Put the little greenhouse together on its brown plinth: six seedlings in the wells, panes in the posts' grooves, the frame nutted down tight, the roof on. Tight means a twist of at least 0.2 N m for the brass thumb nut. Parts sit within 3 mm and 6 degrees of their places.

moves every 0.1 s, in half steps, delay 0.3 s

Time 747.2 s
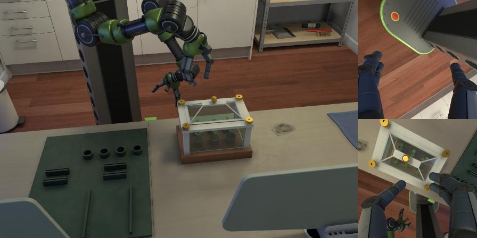C539 R508648492511598482419498441045t500469645i512530646m488530646e416621531 L475751607469594513414466537126t500575645i512426647m488426647e469629610

R481492509
hold
hold
hold
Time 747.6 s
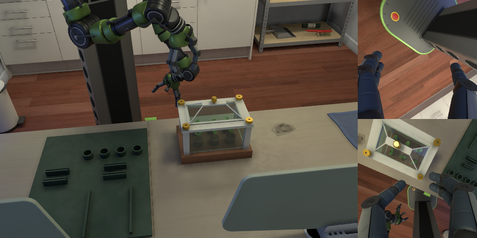C539 R501644496511598482419498441045t500469645i512530646m488530646e411623533 L475751607469594513414466537126t500575645i512426647m488426647e470629610

hold
hold
hold
hold
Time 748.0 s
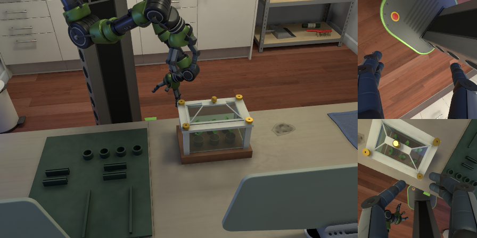C539 R501644495511598482419498441045t500469645i512530646m488530646e411623533 L475751607469594513414466537126t500575645i512426647m488426647e470629610

hold
hold
hold
hold
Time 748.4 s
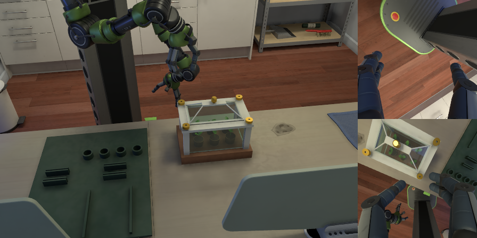C539 R501644495510598482419498441045t500469645i512530646m488530646e411623533 L475751607469594513414466537126t500575645i512426647m488426647e470629610

done
